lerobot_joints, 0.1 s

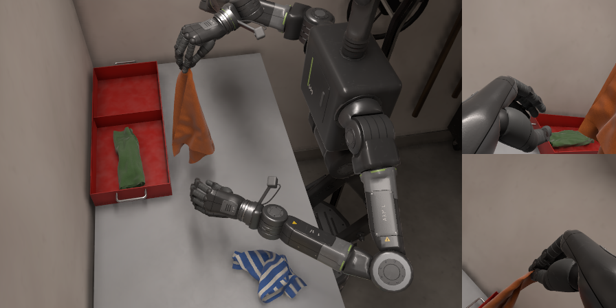R joints 96 31 -56 125 48 -89 62, 437 -20 471, 52 23 -82, 76 31 57, 0, tips 14 45 125, 22 51 126, 5 50 127, -13 47 122, -28 49 109. L joints 3 65 -24 125 -53 -6 161, 432 174 219, 38 -85 -37, -85 -15 -51, 22, tips 15 -28 124, 21 -65 125, 4 -65 126, -13 -66 122, -28 -68 109. Torso joints 360. Base. Camera 488 869 1234, -12 -61 -79, -98 18 0
{"right_j1.pos": 95.6, "right_j2.pos": 30.9, "right_j3.pos": -55.9, "right_j4.pos": 125.2, "right_j5.pos": 48.0, "right_j6.pos": -88.7, "right_j7.pos": 62.2, "right_grip.pos": 0, "right_thumb_x.pos": 14.4, "right_thumb_y.pos": 44.8, "right_thumb_z.pos": 124.5, "right_index_x.pos": 21.8, "right_index_y.pos": 51.0, "right_index_z.pos": 125.9, "right_middle_x.pos": 4.5, "right_middle_y.pos": 49.6, "right_middle_z.pos": 126.7, "right_ring_x.pos": -12.8, "right_ring_y.pos": 47.4, "right_ring_z.pos": 122.0, "right_little_x.pos": -27.6, "right_little_y.pos": 48.6, "right_little_z.pos": 109.0, "left_j1.pos": 2.8, "left_j2.pos": 64.5, "left_j3.pos": -23.8, "left_j4.pos": 124.7, "left_j5.pos": -52.7, "left_j6.pos": -5.7, "left_j7.pos": 160.9, "left_grip.pos": 23, "left_thumb_x.pos": 15.3, "left_thumb_y.pos": -28.2, "left_thumb_z.pos": 124.3, "left_index_x.pos": 21.0, "left_index_y.pos": -65.1, "left_index_z.pos": 125.2, "left_middle_x.pos": 3.9, "left_middle_y.pos": -65.2, "left_middle_z.pos": 125.5, "left_ring_x.pos": -12.6, "left_ring_y.pos": -65.9, "left_ring_z.pos": 121.5, "left_little_x.pos": -27.5, "left_little_y.pos": -68.0, "left_little_z.pos": 109.0, "t1.pos": 360.5, "forward.pos": 0.0, "left.pos": 0.0, "turn_left.pos": 0.0}

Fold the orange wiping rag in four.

{"right_j1.pos": 96.2, "right_j2.pos": 30.5, "right_j3.pos": -55.2, "right_j4.pos": 124.6, "right_j5.pos": 48.9, "right_j6.pos": -89.6, "right_j7.pos": 61.5, "right_grip.pos": 0, "right_thumb_x.pos": 20.6, "right_thumb_y.pos": 86.0, "right_thumb_z.pos": 99.7, "right_index_x.pos": 18.1, "right_index_y.pos": 24.8, "right_index_z.pos": 112.5, "right_middle_x.pos": 4.9, "right_middle_y.pos": 35.1, "right_middle_z.pos": 118.9, "right_ring_x.pos": -12.8, "right_ring_y.pos": 47.3, "right_ring_z.pos": 122.0, "right_little_x.pos": -27.5, "right_little_y.pos": 48.6, "right_little_z.pos": 109.0, "left_j1.pos": -0.2, "left_j2.pos": 61.6, "left_j3.pos": -21.0, "left_j4.pos": 123.8, "left_j5.pos": -52.8, "left_j6.pos": -2.8, "left_j7.pos": 162.4, "left_grip.pos": 23, "left_thumb_x.pos": 15.3, "left_thumb_y.pos": -28.1, "left_thumb_z.pos": 123.9, "left_index_x.pos": 21.3, "left_index_y.pos": -65.0, "left_index_z.pos": 125.8, "left_middle_x.pos": 3.9, "left_middle_y.pos": -65.4, "left_middle_z.pos": 125.2, "left_ring_x.pos": -12.7, "left_ring_y.pos": -65.7, "left_ring_z.pos": 121.5, "left_little_x.pos": -27.2, "left_little_y.pos": -67.4, "left_little_z.pos": 108.8, "t1.pos": 359.3, "forward.pos": 0.0, "left.pos": 0.0, "turn_left.pos": 0.0}
